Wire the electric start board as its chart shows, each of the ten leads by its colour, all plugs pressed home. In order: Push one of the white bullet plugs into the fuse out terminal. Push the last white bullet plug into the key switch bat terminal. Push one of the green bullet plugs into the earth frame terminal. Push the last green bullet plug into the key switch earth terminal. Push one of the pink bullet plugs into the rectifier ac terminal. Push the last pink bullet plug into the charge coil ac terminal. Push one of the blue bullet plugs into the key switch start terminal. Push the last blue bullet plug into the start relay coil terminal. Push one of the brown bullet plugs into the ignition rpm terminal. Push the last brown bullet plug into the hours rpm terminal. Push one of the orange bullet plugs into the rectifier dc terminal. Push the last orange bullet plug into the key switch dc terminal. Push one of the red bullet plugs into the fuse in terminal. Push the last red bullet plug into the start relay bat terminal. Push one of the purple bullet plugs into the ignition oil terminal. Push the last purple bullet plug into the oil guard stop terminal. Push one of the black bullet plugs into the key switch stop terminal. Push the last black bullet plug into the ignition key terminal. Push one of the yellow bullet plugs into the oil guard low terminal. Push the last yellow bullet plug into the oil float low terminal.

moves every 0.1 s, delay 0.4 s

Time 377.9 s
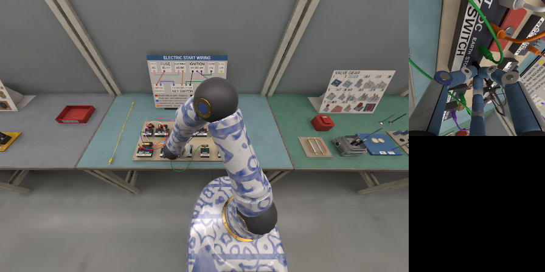C555 R471670349509586551515448584002t500492646i507505646m492506645e504545308 E500555

Rm514497491
Rm515496491
Ri489495493
hold
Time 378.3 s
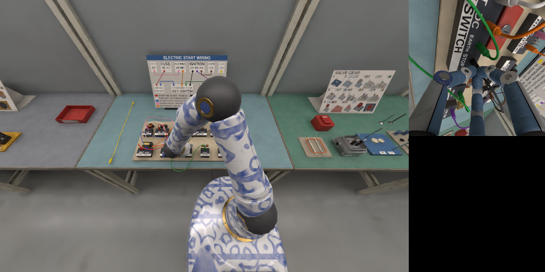C555 R471669350509586551515449584000t500491647i506504645m494504644e505544308 E500555

Ri505503500m496503501
Ri508505500m491505501
Ri507505500m492505500
Ri505503501m493504501
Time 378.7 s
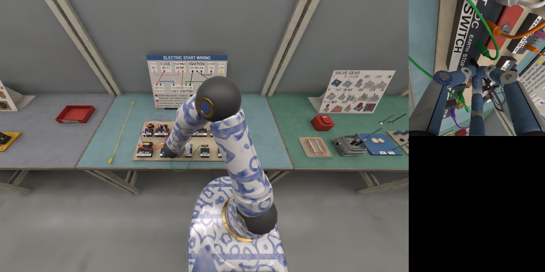C555 R471669350509586551515448584000t500491647i507503645m494504644e505544308 E500555

Ri500500501m499500502
Ri499499501
Ri498499501m502498501
hold
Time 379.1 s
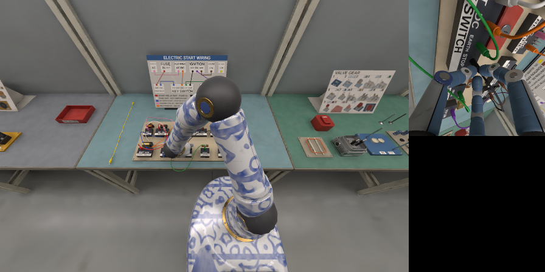C555 R471669350509586551515448584010t500492646i513508645m487509644e505544308 E500555

hold
Rm501499500
hold
hold
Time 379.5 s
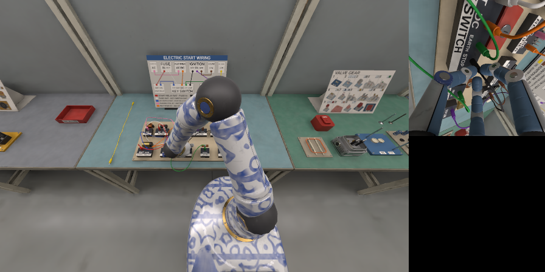C555 R471669350509586551515448584008t500492646i512507646m488507646e505544308 E500555

hold
R500496499
R500491497
R501482496
R504476499500498499500
R515479514499492494500
R526486531497484487500
R530493539496477482500
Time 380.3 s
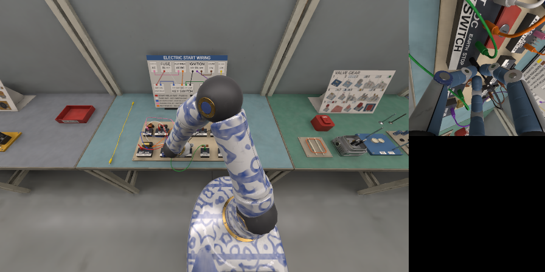C555 R471666349509586551515448584008t500492646i512507646m488507646e507541305 E500555

R528497538496472480500
R526498535495470479500
R525499533494470478500
R523499531494470477500
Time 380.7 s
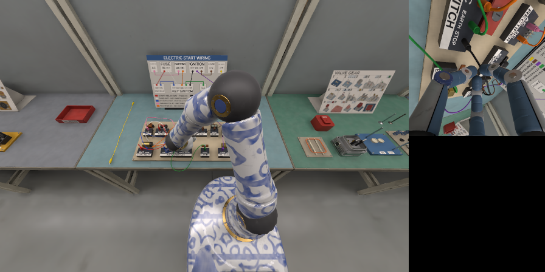C555 R479658357511586550494450587007t500492646i512507646m488507646e515538304 E500555

R521499529493469478500
R521498529492469478500
R522498529492469478500e513509515
R521499528492469478500e513510515
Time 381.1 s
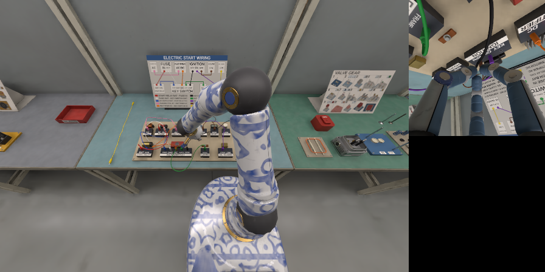C555 R490658372516586549445467576007t500492646i512507646m488507646e520540310 E500555

R521499528492469478500
R521499528491469478500
R522499529490469478500
R522499530489469478500
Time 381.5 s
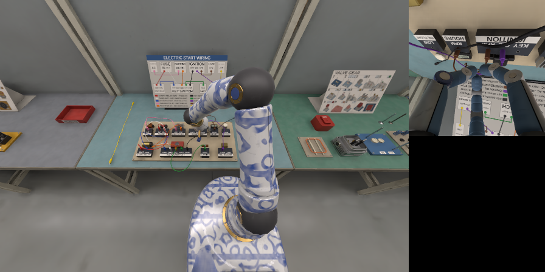C555 R499657384522585547410499544007t500492646i512507646m488507646e525544317 E500555

R523498531489470478500
R524498532489470479500
R526499534489471480500
R526499535490474482500
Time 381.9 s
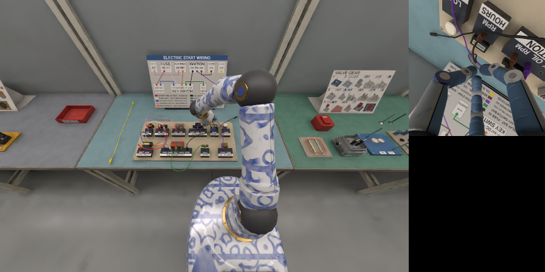C555 R508657397528584546405532498007t500492646i512507646m488507646e530549323 E500555

R524499533491477484500
R519499525494484489500
R512499517497491493500
R506498508499495497500
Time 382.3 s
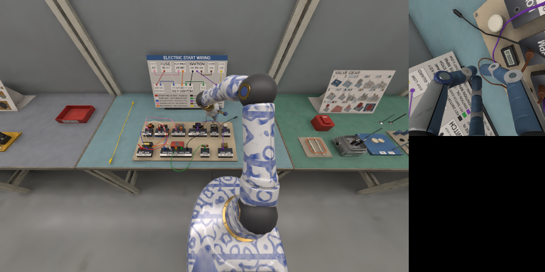C555 R519656411533583545429553454007t500492646i512507646m488507646e535556329 E500555

R502499503500498499500
R500499500
hold
hold
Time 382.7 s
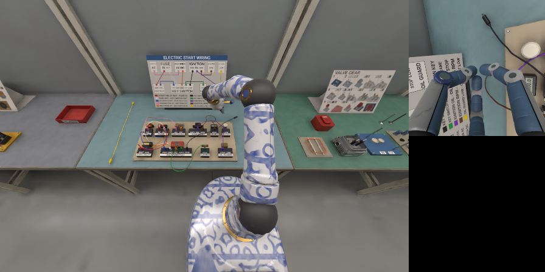C555 R526656421536582544448557436007t500492646i512507646m488507646e537561333 E500555

hold
R506503500
R513508500500502500500
R522514500501510498500e503510507
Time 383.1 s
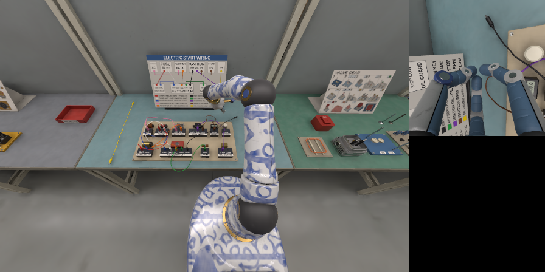C555 R526656421536582545449558436007t500492646i512507646m488507646e537561333 E500555

R530519501503517495500
R534526501505522493500
R533529501507523493500
R522529500505516495500
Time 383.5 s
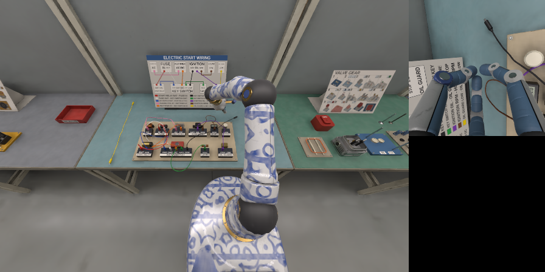C555 R532659421540581543446558440007t500492646i512507646m488507646e538563334 E500555

R512527500503508497500
R505519500
R501511500
R500505499
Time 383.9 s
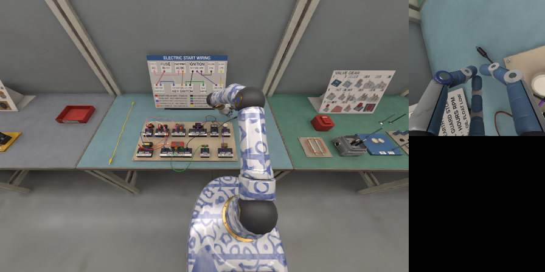C555 R545671421557574535437567461007t500492646i512507646m488507646e534574340 E500555

hold
hold
hold
R501501501
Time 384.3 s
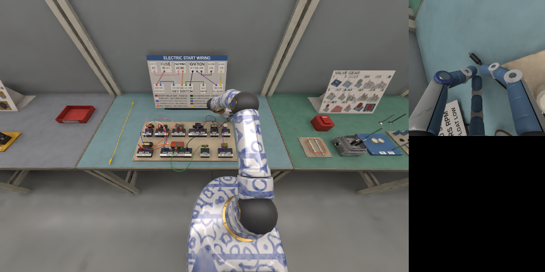C555 R546677421559573534437568464007t500492646i512507646m488507646e533579342 E500555

R503503503
R507506505500499500500
R510508506500498500500
R511510506
R510511505500499500500
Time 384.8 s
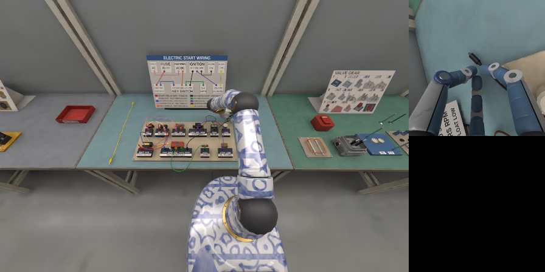C555 R547677422559573534437568463007t500492646i512507646m488507646e533579342 E500555

R507511504
R503509502
R501506501
R501503500
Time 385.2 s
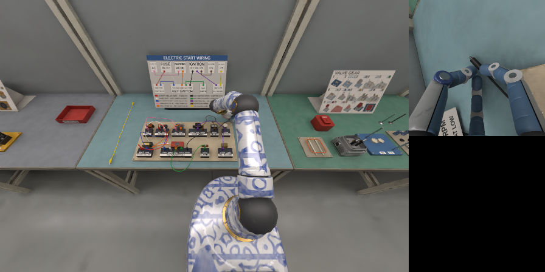C555 R551682424558573535437568462007t500492646i512507646m488507646e535583343 E500555

R501503500i500501501m499501501
Rt500501500m499502501
Ri501503502m498504502
Rt500502500i501505502m498505502
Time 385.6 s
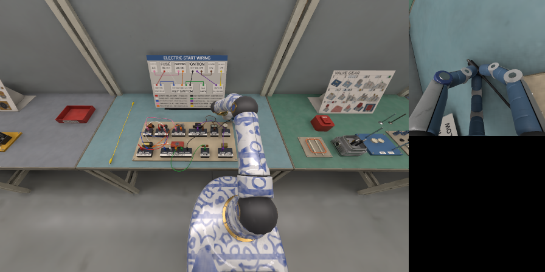C555 R552684425558573535438568462007t500492647i512506646m489506646e535585344 E500555

Rt500503500i502506503m497506503
R501504500i503507503m497507503
R501505500
R501506500
Rt500499499i501501500m499500500
Rt500498498i502501499
Rt500498498i503502500m498502500
Ri503505501m497504501
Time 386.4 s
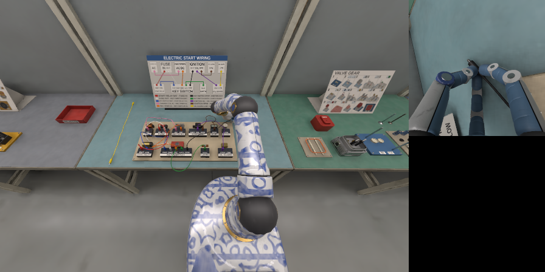C555 R552684425559573536438569462006t500493647i511506647m489506647e535585345 E500555

Rt500501499i503507502m497507502
Rt500503501i503509504m496509503
Rt500505502i491500499m509500498
Rt500506502i483493490m517494490
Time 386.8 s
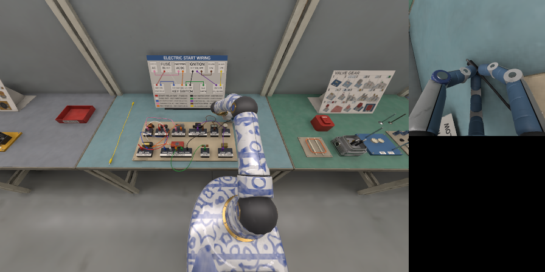C555 R552685425558573536438568462007t500490645i511505645m489504645e535586344 E500555

Rt500505501i484493489
Rt500505499i486495490m513495491
Rt500506496i487497492m512496492
Rt500505494
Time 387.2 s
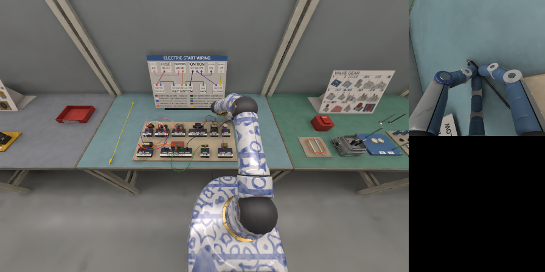C555 R552684425559573536438569462002t500492648i509505645m493505645e535585345 E500555

Rt500501494
hold
Rt500503500
Rt500506502
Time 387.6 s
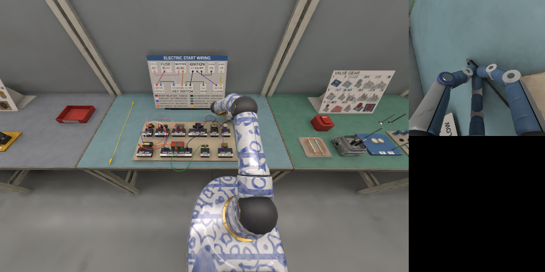C555 R552684425559573536438569462001t500491648i508504644m493504643e535585345 E500555

Rt500510501m512499494
Rt500510500m512498493
R501505500t500510498m512496492
R501505500t500508495i487496492
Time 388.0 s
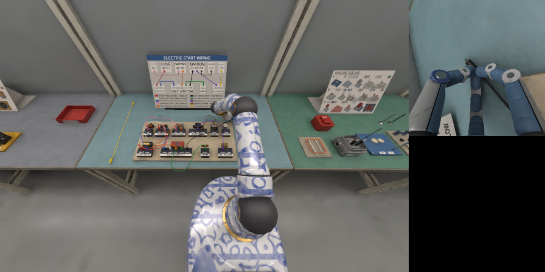C555 R552684425559573536438569462001t500491648i508503643m493503643e535586345 E500555

R501503500
R501498500
R501486500t500498497e508491497
R500473499500500501500t500497497e508481494
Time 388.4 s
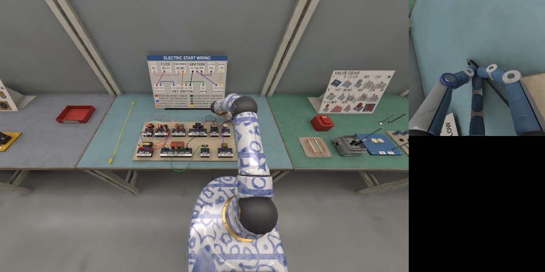C555 R552684425559572536438569462000t500493649i508505644m493505644e535585345 E500555

R496459498501501504500t500495496
R494450497502504507500t500499497
R492443495504506511500t500502499i488498493m513497493
R490439493505508514500t500504502
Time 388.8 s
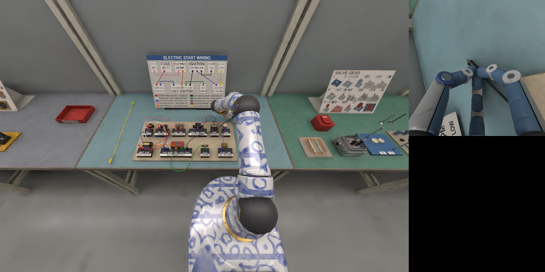C555 R552678425558573536438568462001t500491646i508504644m493504643e537581343 E500555

R488437492506510517500
R486439492506511520500t500503503e518466473
R480442489505512522500t500504502
R473449485505513522500t500505502i488497493
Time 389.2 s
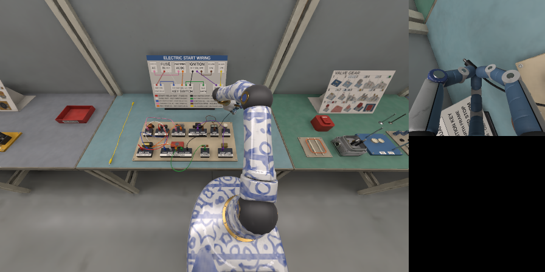C555 R548655423550579536425560471001t500490645i507503643m493503643e541564334 E500555

R462461480504514523500t500505499
R455472476503515524500t500504497i488496492m513495492
R452485474502515524500t500500496i488495492
R449494473501515525500
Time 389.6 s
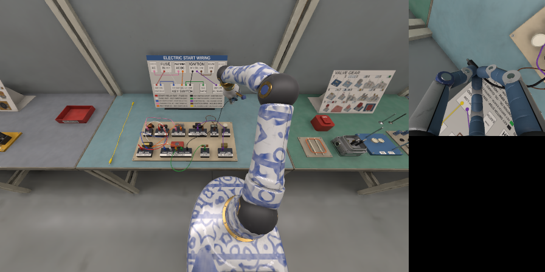C555 R539631418531588537408537490000t500492649i507505644m493505644e546550323 E500555

R447498472500516525500
R448501472498515524500t500501499
R448507472497514523500t500503500
R450514473497514523500t500504500
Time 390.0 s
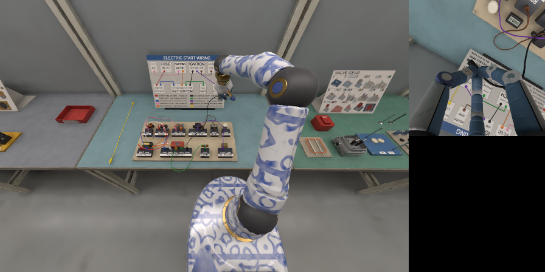C555 R516624406504593536401499515001t500491647i508503643m493503644e546541313 E500555

R454526475496514522500t500506500e502501501
R461539478495512521500t500507498
R470551484495511519500t500507497
R479556488495510517500
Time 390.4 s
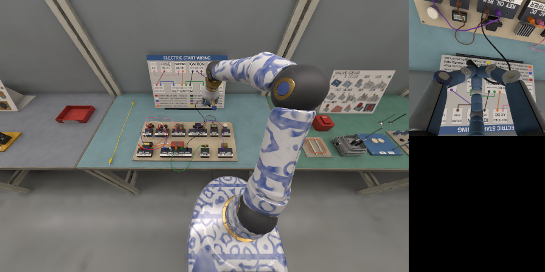C555 R496627395484592535410472534000t500491647i508503643m494503643e544538308 E500555

R486553491496507513500
R492543494498504509500
R496528497499502505500
R498516499
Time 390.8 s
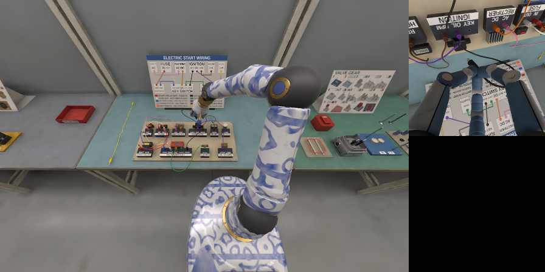C555 R483646388466588533428453551000t500493648i508505644m494505644e544543315 E500555

R500507499
hold
hold
R500500500
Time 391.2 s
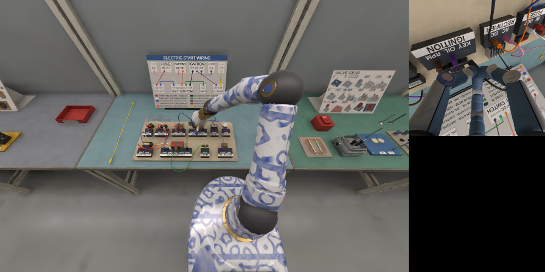C555 R480659386460586532434449554000t500493648i508505644m494505644e544549322 E500555

R499501500
R498504500500501500500
R497508501
R495511501
R496511502
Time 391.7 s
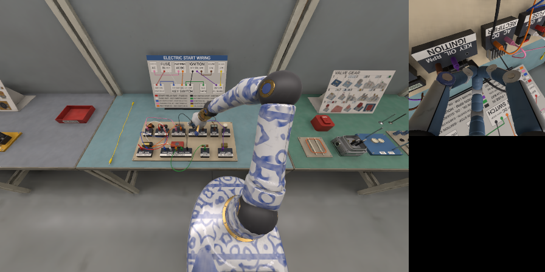C555 R480660386460586533434449554000t500493648i508505644m494505644e544549322 E500555

R497508503
R499505504
R499504504
R499504504
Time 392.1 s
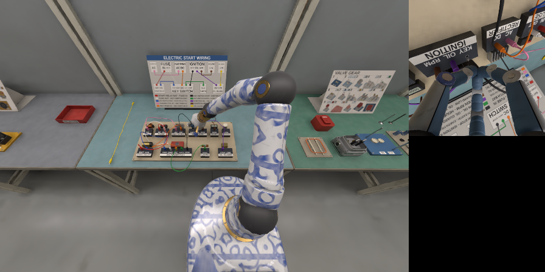C555 R478664387460586533434449555000t500493648i508505644m494505644e541551325 E500555

R499504504
R499504504
R500504504500501500500
R500505504
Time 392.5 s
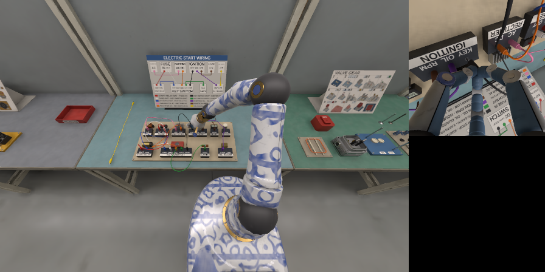C555 R478666388460586533434449555000t500493648i508505644m494505644e540553326 E500555

R502503501
R504502497
R506502495
R506502495
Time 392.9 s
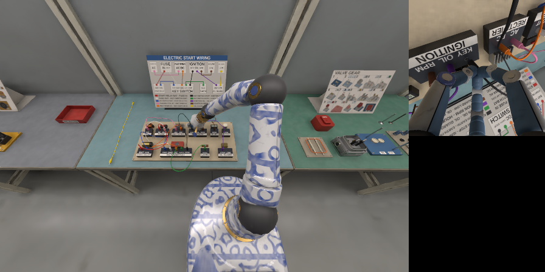C555 R478668390461586533435449556000t500493648i508505644m494505644e539555328 E500555

R504502497t500498499
hold
R501502499
hold
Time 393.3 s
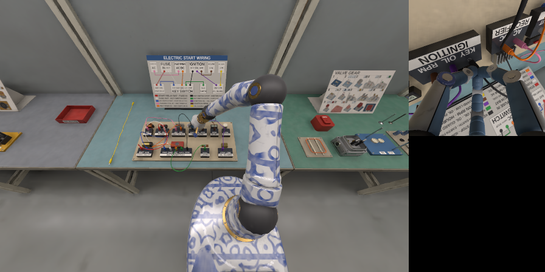C555 R479669389460586533435448555000t500494647i508505644m494505644e540554328 E500555

hold
R501505499t500501500
R501508499
R501510498
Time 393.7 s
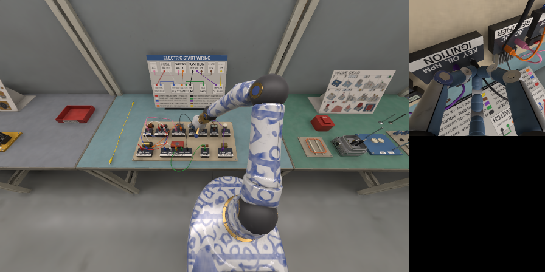C555 R480669389460585534435448555001t500491647i508505644m493504644e541554327 E500555

R501510498
R501510499
R501509499
hold
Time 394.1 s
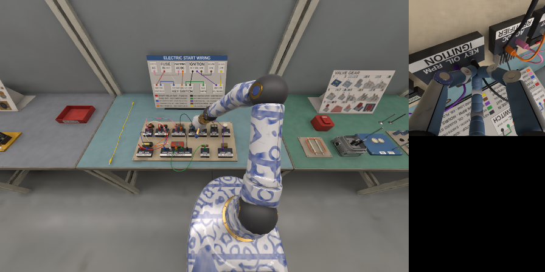C555 R480670389460585534435448555001t500492647i508505644m493505644e541555328 E500555

R501506499499500499500
R500503500
R500499500
R500496500
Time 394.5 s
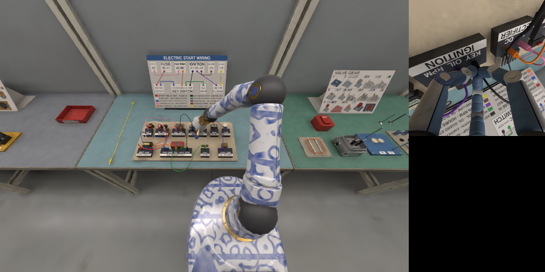C555 R480671389460585534435447555002t500492647i508507644m493506644e540555329 E500555

R500493500
R500494500
R500496500
hold
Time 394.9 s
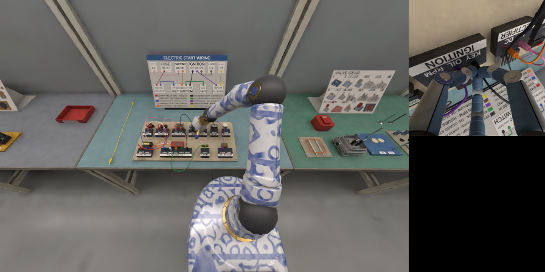C555 R480670389460585534435448555001t500492647i508505644m493505644e540555328 E500555

hold
Ri507504501m493504501
Ri509505501m491505501
Ri508504500m491505501
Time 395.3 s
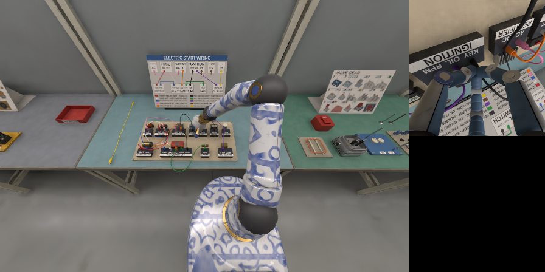C555 R480669389461586533435449555000t500491647i507503643m494503643e540554327 E500555

Ri505503502m495503502
Ri500500502m500500502
Ri497499502m502499502
Ri497499502m503499501
Ri497499501
